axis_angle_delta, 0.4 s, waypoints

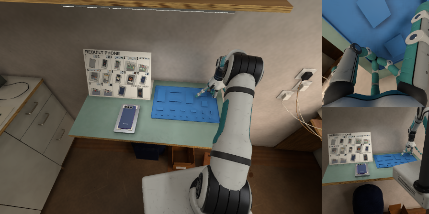R 661 -291 21, 0 0 -100, 97 -26 0, 7, tips 0 -11 132, 109 -35 133, 7 9 132, -7 9 133, -109 -36 133. Base. Camera 17 172 817, 60 -10 -80, -17 -99 0

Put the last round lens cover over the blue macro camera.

position: -0.6 15.3 2.8; gripper: 0.3; thumb: 0.0 0.2 -0.1; index: 0.0 0.0 0.0; middle: -0.1 -0.1 -0.1; ring: 0.1 -0.1 -0.1; little: -0.1 0.1 -0.1
base: 0.0 0.0 0.0
